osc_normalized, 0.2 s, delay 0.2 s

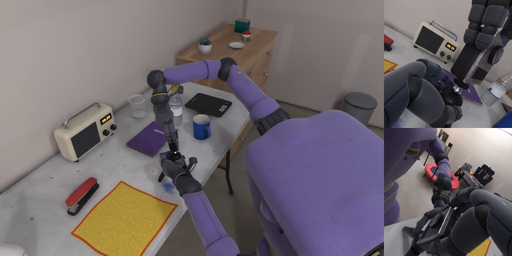R 463 -382 200, -13 14 -98, 18 98 11, 52, tips 18 6 106, 26 73 106, 7 73 106. L 455 -366 101, -44 -84 -30, -89 46 1, 35, tips 18 -17 105, 26 -68 106, 7 -68 106. Camera 591 376 812, -21 -77 -61, -97 26 0

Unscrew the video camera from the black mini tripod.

[0.005, -0.003, 0.008, 0.000, 0.000, 0.000, -0.27, 0.000, -0.148, 0.016, 0.000, 0.108, 0.017, 0.000, 0.064, 0.004, 0.000, 0.000, 0.000, 0.000, 0.000, 0.000, 0.50, 0.000, 0.000, 0.000, 0.000, 0.000, 0.000, 0.000, 0.000, 0.000]
